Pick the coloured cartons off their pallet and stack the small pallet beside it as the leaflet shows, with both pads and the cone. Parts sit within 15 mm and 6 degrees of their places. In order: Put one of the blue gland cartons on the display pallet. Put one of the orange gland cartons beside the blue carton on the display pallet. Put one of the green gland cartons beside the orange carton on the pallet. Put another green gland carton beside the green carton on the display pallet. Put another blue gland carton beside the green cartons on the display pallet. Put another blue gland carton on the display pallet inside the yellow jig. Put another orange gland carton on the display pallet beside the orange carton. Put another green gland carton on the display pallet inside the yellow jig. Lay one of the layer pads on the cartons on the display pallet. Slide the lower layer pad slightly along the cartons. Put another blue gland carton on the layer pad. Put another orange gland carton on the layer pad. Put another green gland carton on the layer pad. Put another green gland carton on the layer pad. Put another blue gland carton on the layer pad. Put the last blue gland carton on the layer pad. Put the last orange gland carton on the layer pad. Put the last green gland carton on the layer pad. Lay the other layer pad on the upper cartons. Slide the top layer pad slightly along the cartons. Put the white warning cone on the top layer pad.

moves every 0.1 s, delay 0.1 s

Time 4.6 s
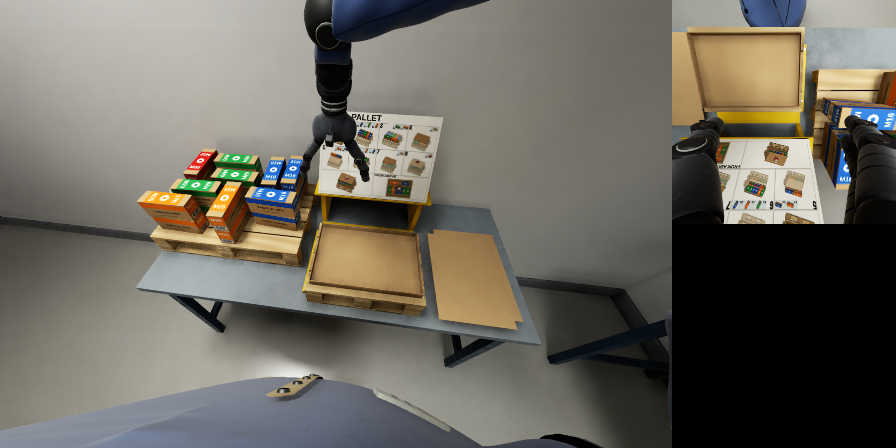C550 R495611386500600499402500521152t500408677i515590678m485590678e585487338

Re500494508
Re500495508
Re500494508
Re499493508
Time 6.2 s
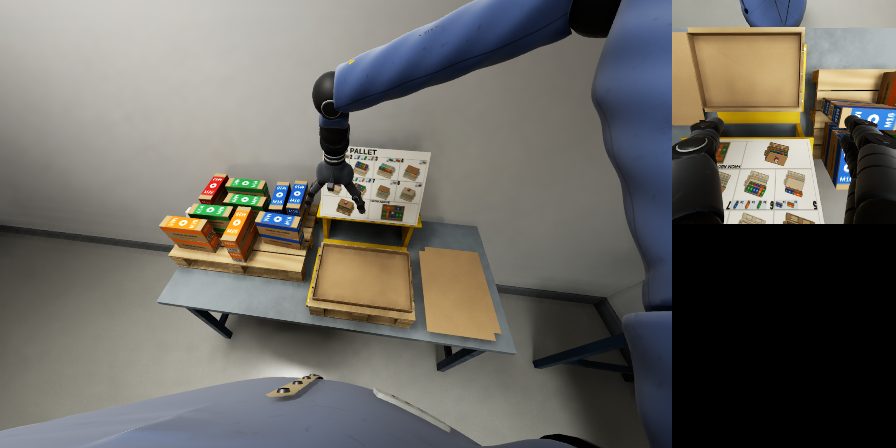C550 R495643386500600499402500521152t500408677i515590678m485590678e583507347

hold
Re499500502
hold
hold
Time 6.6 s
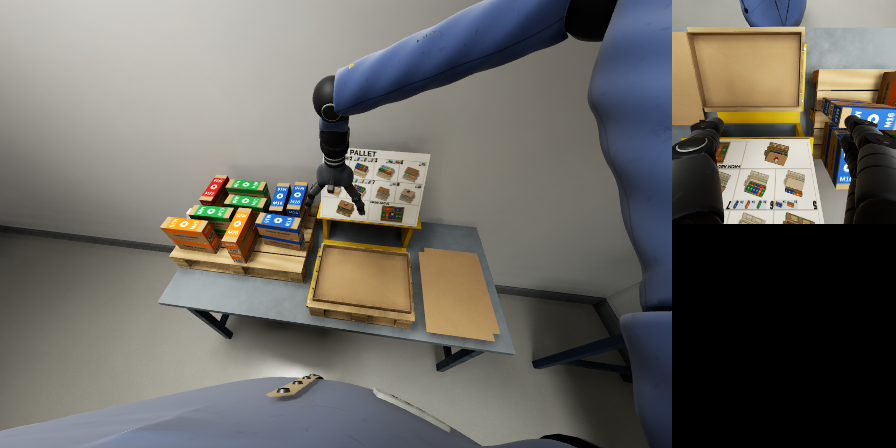C550 R495645386500600500402500521152t500408677i515590678m485590678e583508348

hold
hold
hold
R498498499 B500503500
B500509500
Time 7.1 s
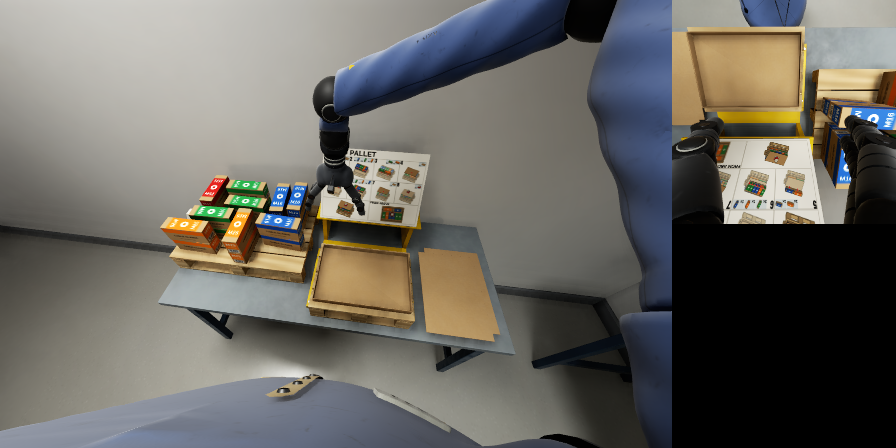C550 R495645386500600500402500521152t500408677i515590678m485590678e583508348

B499516500
B498524500
B498531501
B498538501
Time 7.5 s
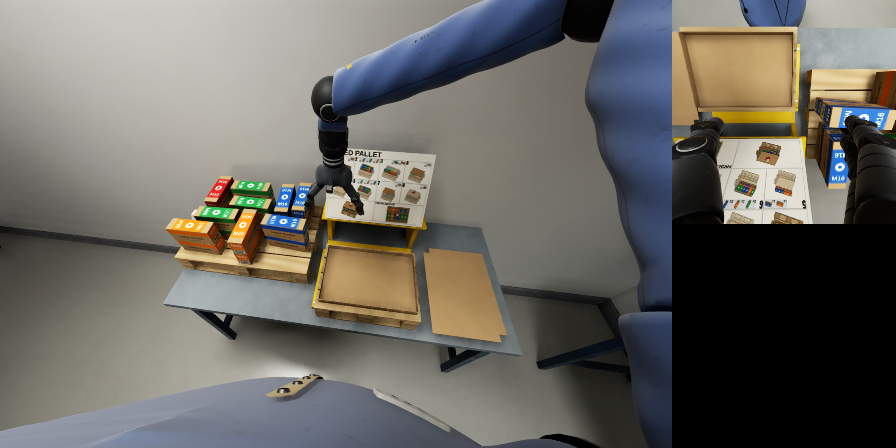C550 R494645386500600500402500521152t500408677i515590678m485590678e581508348

B498545500
B498551500
B497557501
R499499499 B497561501
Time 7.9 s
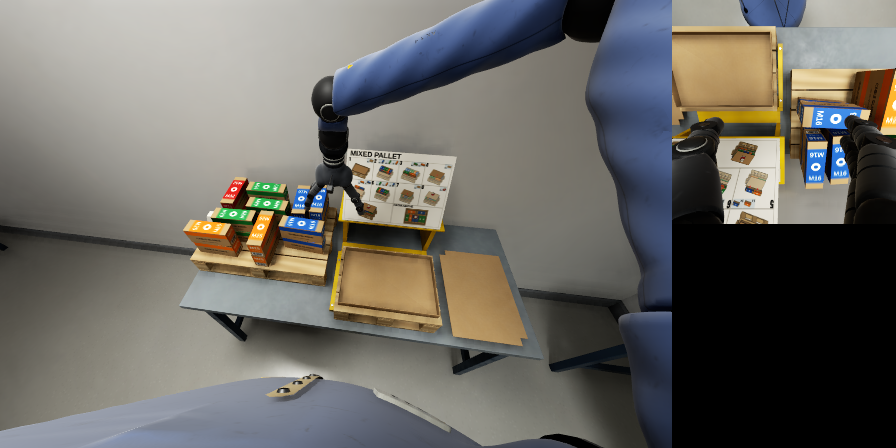C550 R494645386500600500402500521152t500408677i515590678m485590678e582508348

B497565501
B496568501
B496572501
B496573501
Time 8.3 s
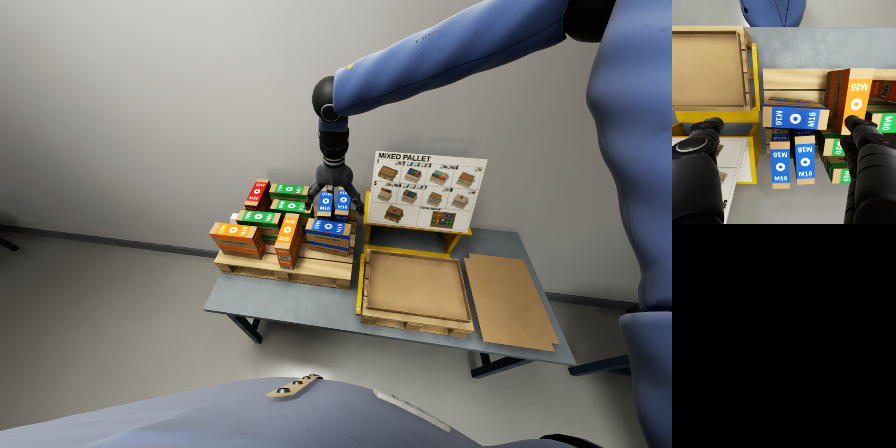C550 R495645386500600500402500521152t500408677i515590678m485590678e586508347

B496574501
B496574501
B496573501
B496571501
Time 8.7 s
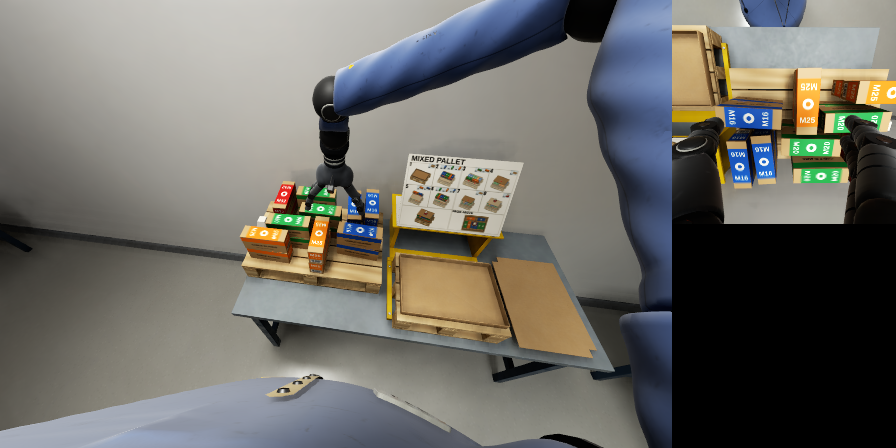C550 R495645386500600500402500521152t500408677i515590678m485590678e583508347

B496569501
B497566501
B497562501
B497557501
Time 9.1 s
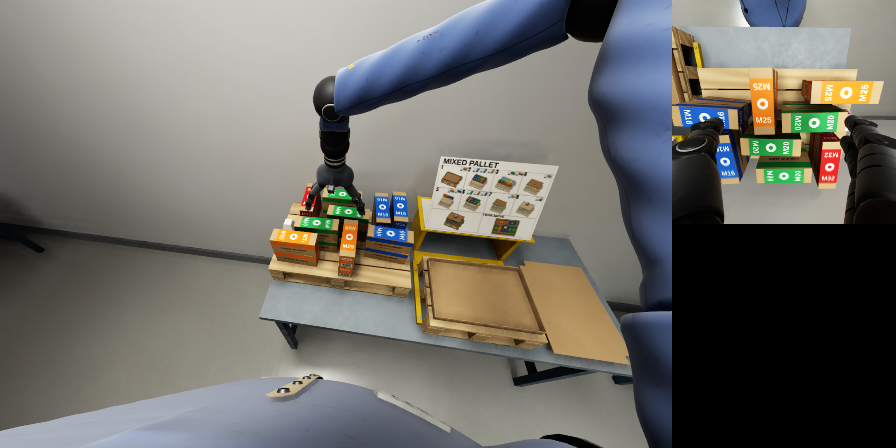C550 R495645386500600500402500521152t500408677i515590678m485590678e587508347

B497551501
B498546501
B498539501
B498532501
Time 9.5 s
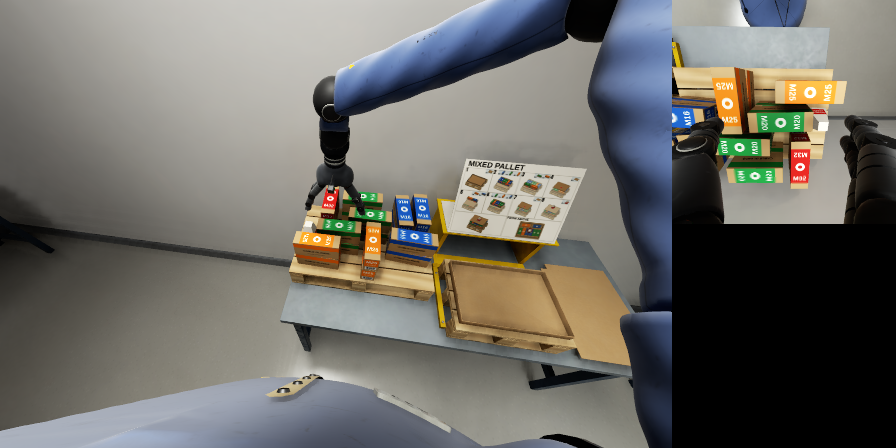C550 R495645386500600499402500521152t500408677i515590678m485590678e584508347

B499525500
B499518500
B499510500
hold
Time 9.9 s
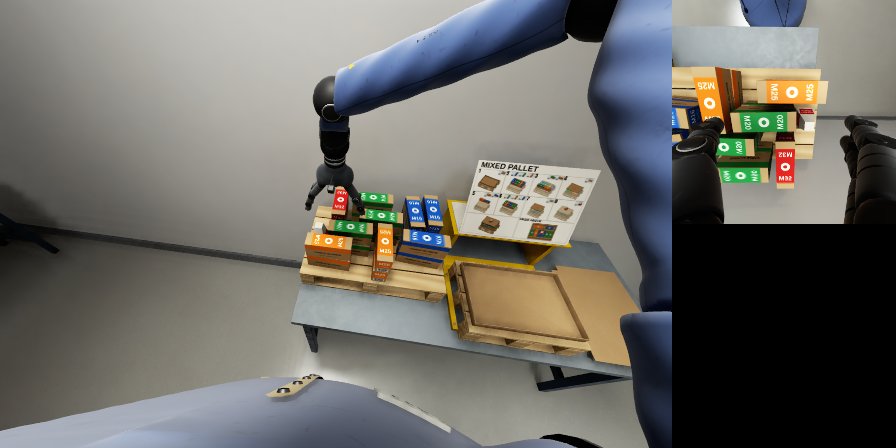C550 R496645386500600499402500521152t500408677i515590678m485590678e584508347

hold
hold
hold
hold
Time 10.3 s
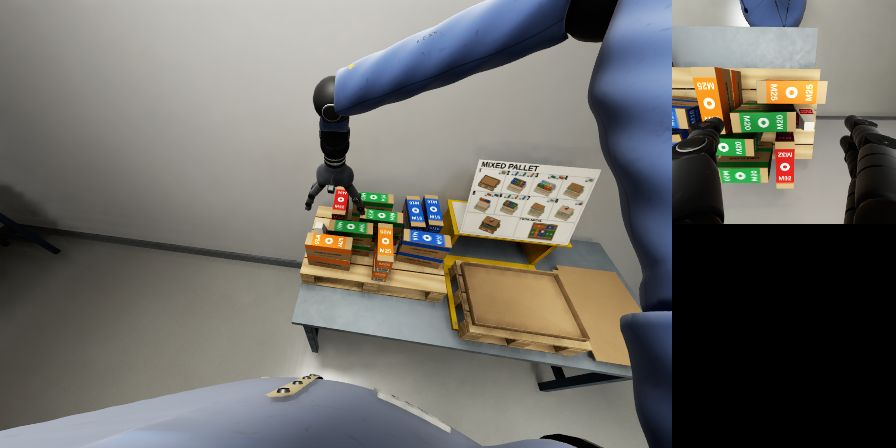C550 R495645386500600500402500521152t500408677i515590678m485590678e583508348

hold
Rt500499499i500502499m500502499
Rt500492496i500508496m500508496
R500499499t500482489i500518490m500518490
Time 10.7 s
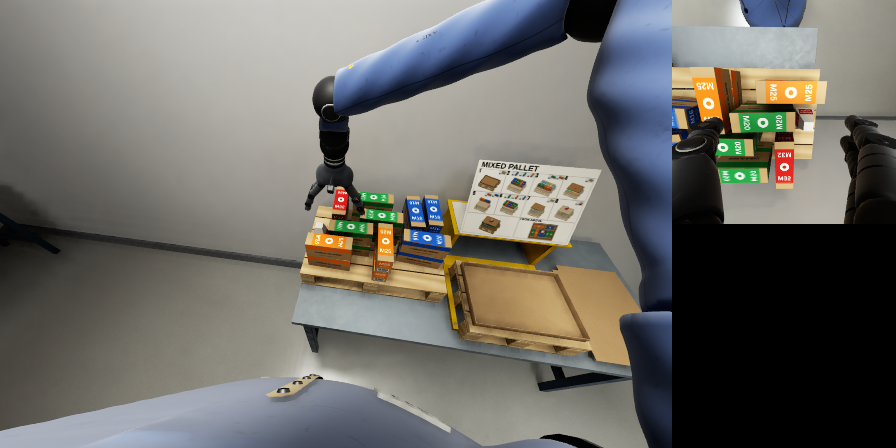C550 R495645386500600500402500521152t500408676i515591678m485591678e583508347

Rt500477483i500524485m500524485
Rt500479483i500521485m500521485
hold
Rt500495495
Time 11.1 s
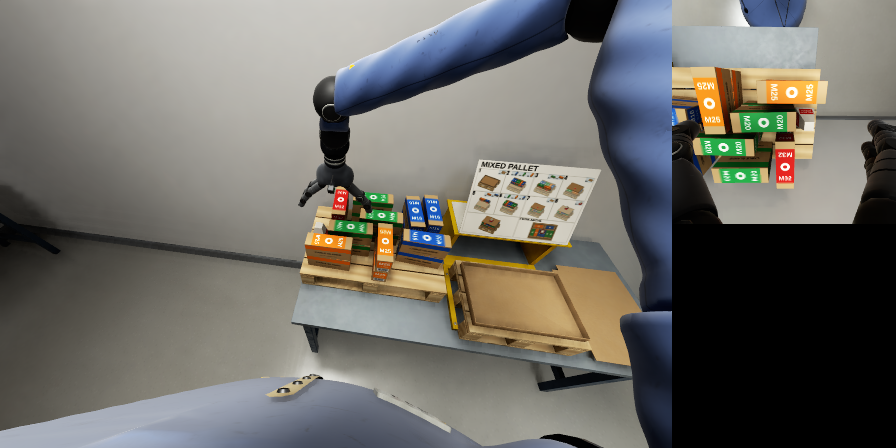C550 R495645386500600500402500521152t500382658i515616662m485616662e583508347

hold
hold
R506501499500507500500t500508507i500492505m500492505
R513503499500514500500t500502501i500498501m500498501
R517504498500517500500t500507505i500494504m500494504
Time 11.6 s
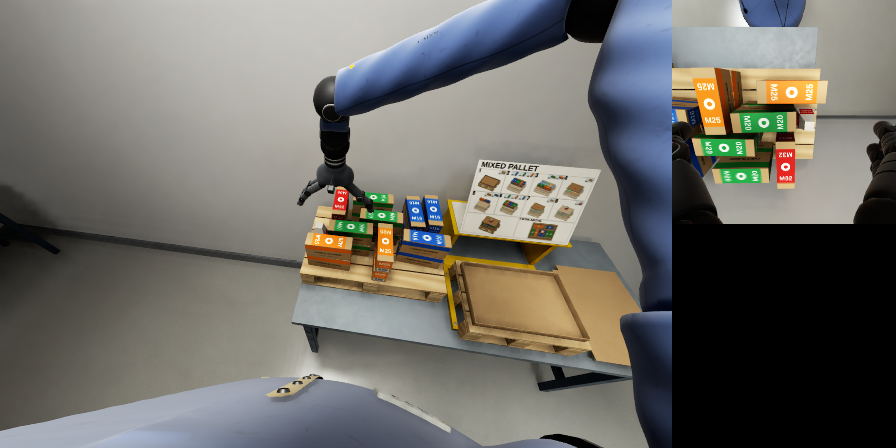C550 R497645386500600500404500527152t500384659i515614663m485614663e587509347

R517504498500518500500t500503503i500496502m500496502
R516504499500518500500t500507507e516509498
R516504499500519500500t500501502i500496502m500496502e515509498
R516504498500519499500t500504504i500496503m500496503e518508497
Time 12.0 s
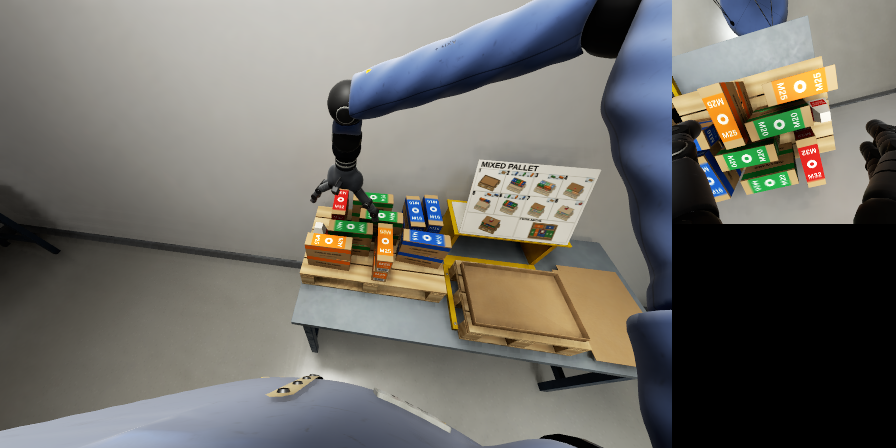C550 R504647386499600500414500552152t500390664i515609665m485609665e594513346

R517504498500518499500t500506503i500494503m500494503
R518504499500518500500t500503502i500499502m500499502
R517504499500518500500t500506503i500498501m500498501
R518504499500519500500t500510505i500494503m500494503
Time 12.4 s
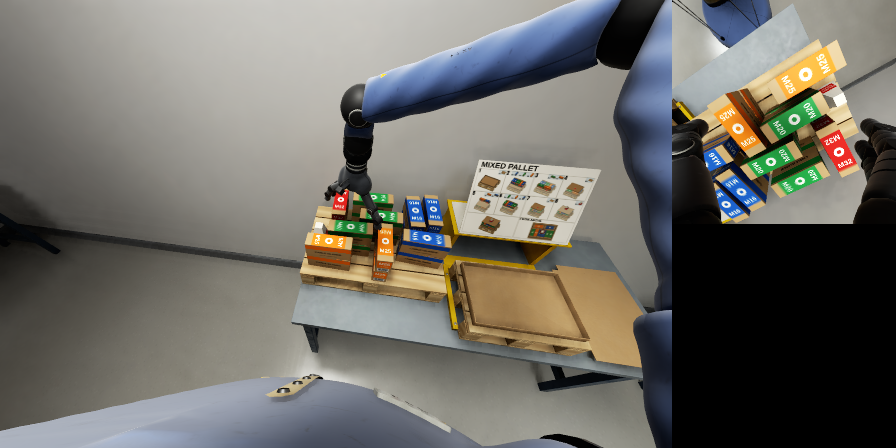C550 R511650385500600500429500571152t500394667i515605668m485605668e600516345

R517505498500518500500t500499500i500499501m500499501e516509496
R517505498500518500500i500502499m500502499
R516504499500518499500t500493496
R516504499500519499500i500502499m500502499
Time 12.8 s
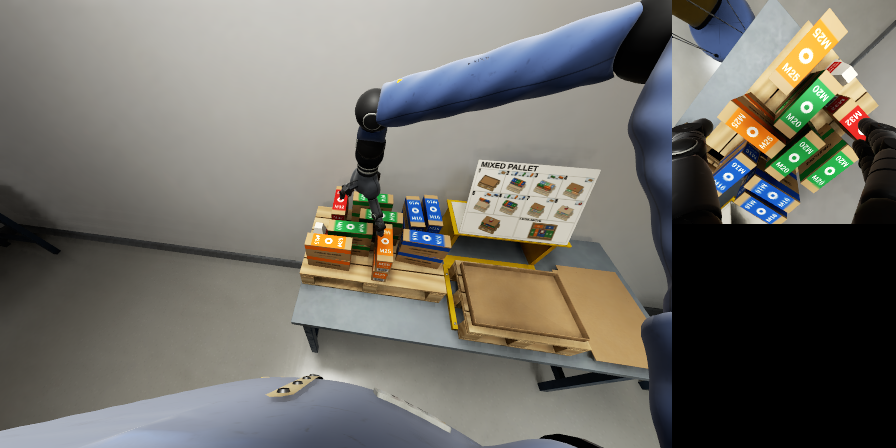C550 R519652385499600500451500587152t500396669i515604669m485604669e607519343

R517504499500519500500
R518504498500518500500e518508493
R518504498500518500500
R516504499500518500500
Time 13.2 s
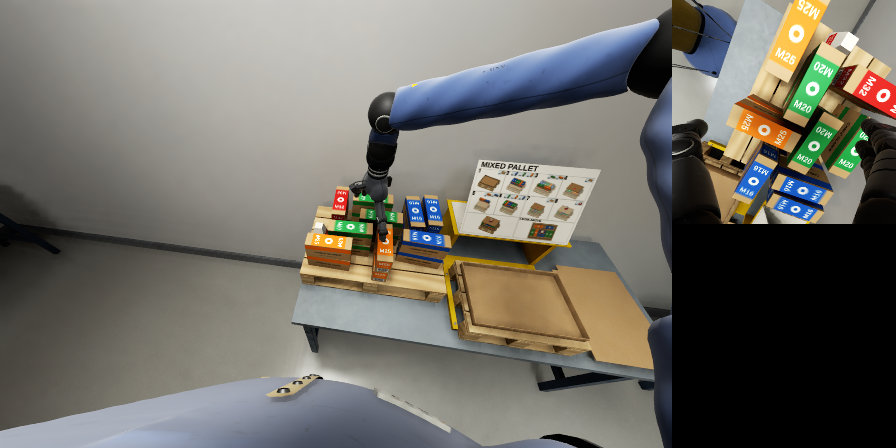C550 R528654385499600500480500598152t500393666i515606668m485606668e616523339

R517504499500518499500
R517504499500518499500
R516504498500518500500e515508493
R514504498500516500500
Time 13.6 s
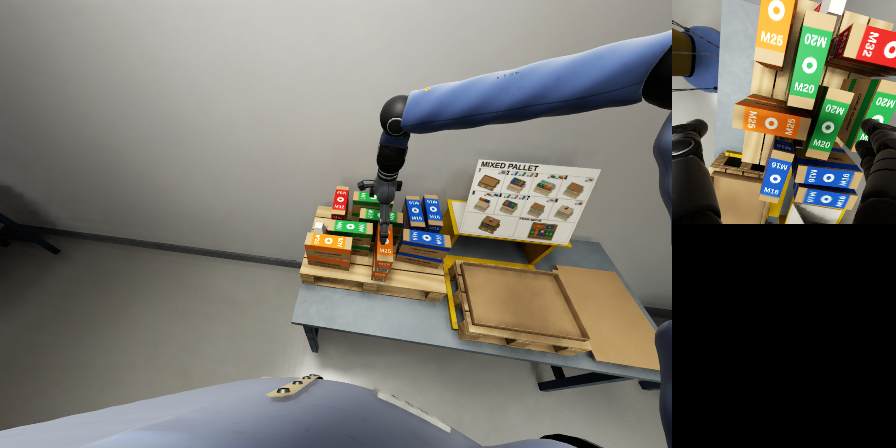C550 R534656385500600500504500600152t500393666i515606668m485606668e621526338

R510502499500513500500e514519495
R509502499500511500500e523545493
R507501499500507500500e519542494
R504501499500503499500e507521498
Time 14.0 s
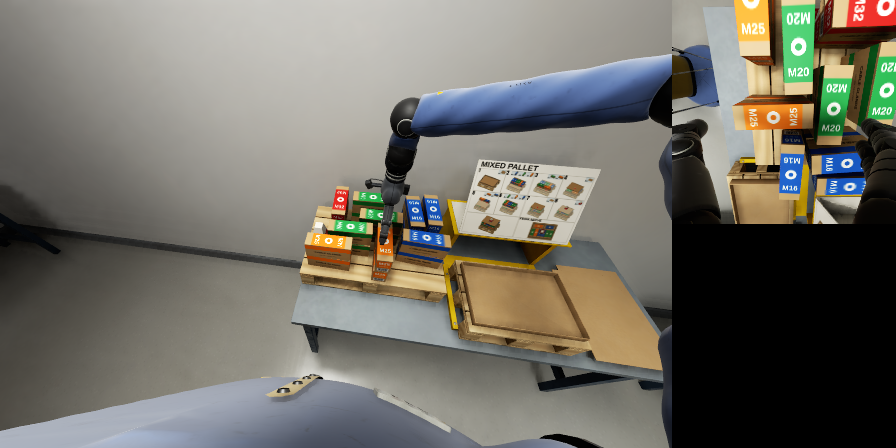C550 R540658385499600500526501597152t500393666i515606668m485606668e630539334

hold
hold
hold
hold
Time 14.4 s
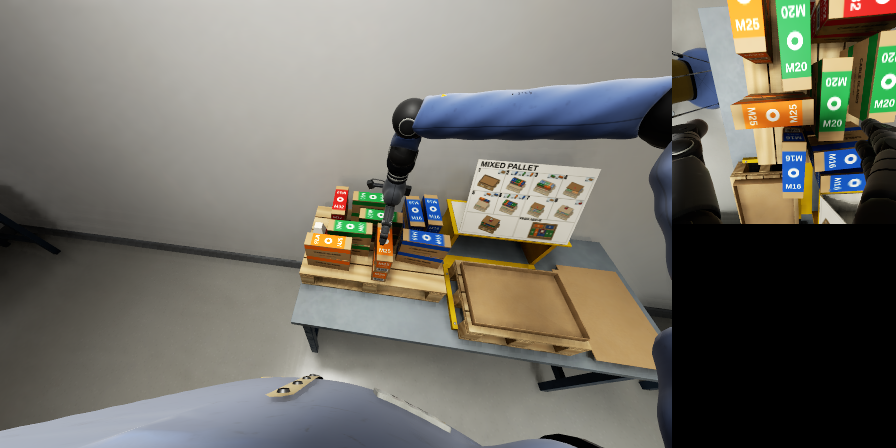C550 R541658385500600500527500596152t500393666i515606668m485606668e629540334

hold
R499498498e503508499
hold
hold
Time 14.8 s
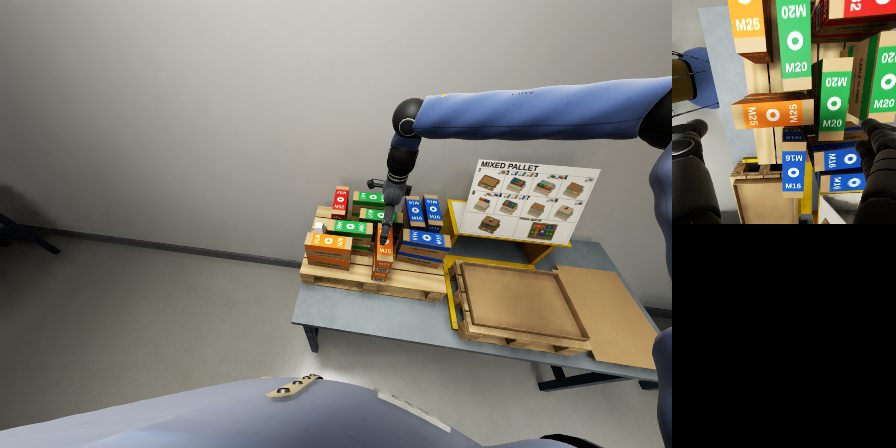C550 R541658384500600500527500596152t500393666i515606668m485606668e630542334

hold
R499499500500503500500e508531497
R503500500500505500500
R506502499500504500500
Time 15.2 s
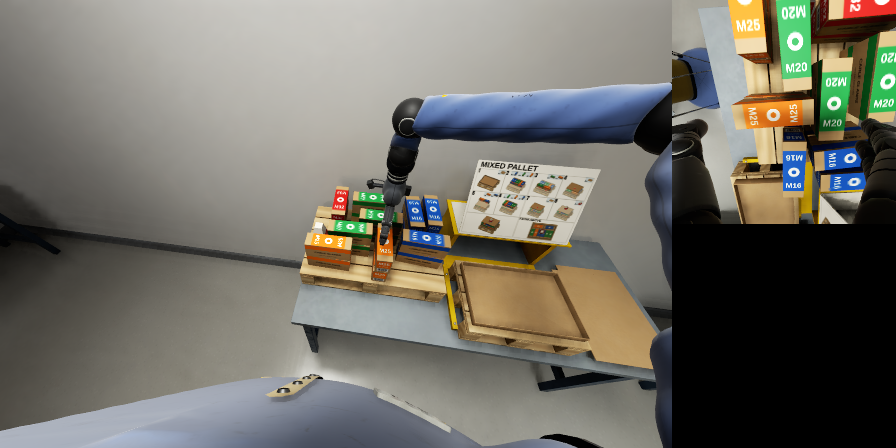C550 R541658385499600500529501596152t500393666i515606668m485606668e633549333

hold
Re505532496
hold
Re505531496
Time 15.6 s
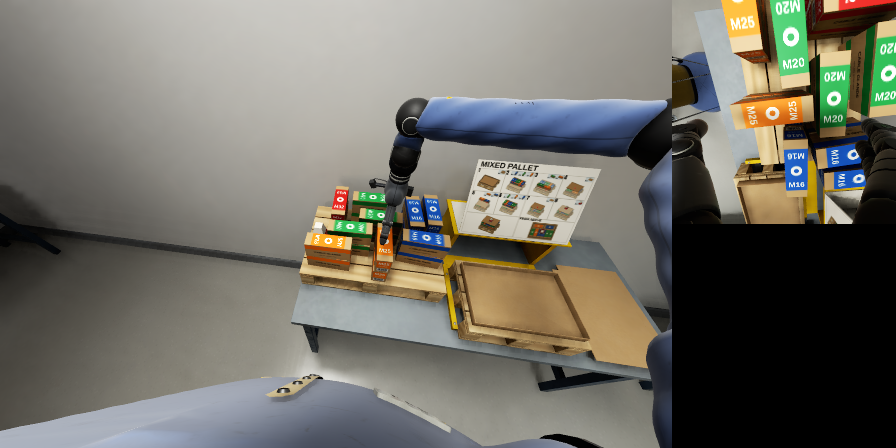C550 R542658385499600500532500595152t500393666i515606668m485606668e632549333

hold
R500499499500499500500e504531497
R504500499500495500500e506522496
R509503498500489500500e507496495
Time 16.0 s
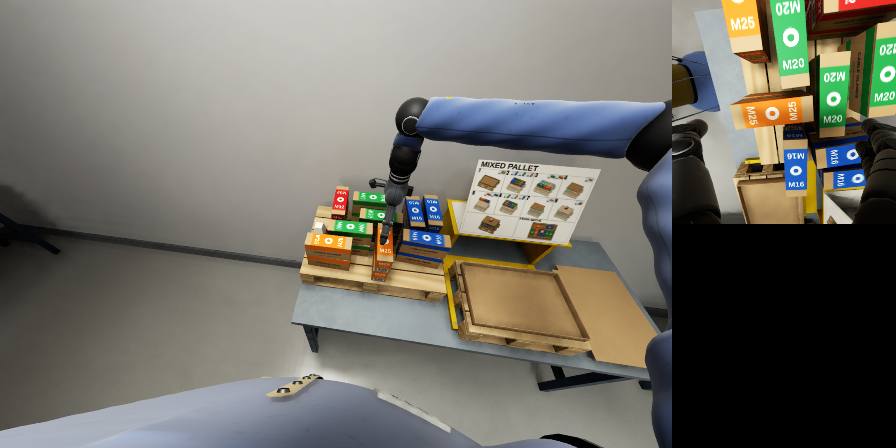C550 R542659384499600500530501595152t500393666i515606668m485606668e634556332

R512502499500485500500
R513503498500483500500e507475494
R514503499500482500500e505468496
R514501499501481500500e506478494
